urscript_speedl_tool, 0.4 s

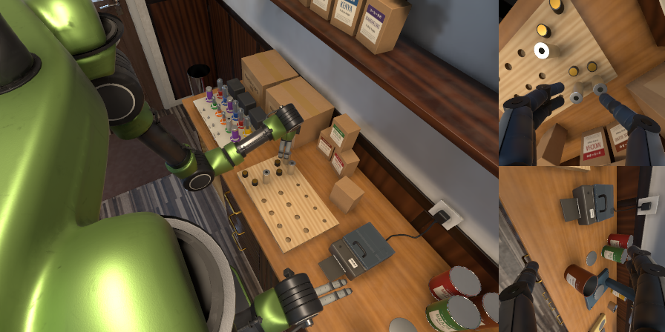R 177 789 136, 64 73 24, 69 -68 26, 126, tips 0 -75 146, 12 74 147, -12 74 147. L 129 844 696, -2 100 -5, 26 6 96, 51, tips 0 34 145, 12 -34 146, -12 -33 146. Base. Camera 996, -2 81 59, 100 2 0

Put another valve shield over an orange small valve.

speedl(in_tool([-0.001, 0.000, 0.000, 0.00, 0.00, 0.00]), a=5) # right
rq_move(0) # right
set_thumb([0.000, 0.000, 0.000]) # right
set_index([0.000, 0.000, 0.000]) # right
set_middle([0.000, 0.000, 0.000]) # right
speedl(in_tool([-0.061, -0.014, 0.075, 0.02, 0.00, 0.11]), a=5) # left
rq_move(151) # left
set_thumb([0.000, 0.000, 0.000]) # left
set_index([0.000, 0.000, 0.000]) # left
set_middle([0.000, 0.000, 0.000]) # left
set_base([0.000, 0.000, 0.000])
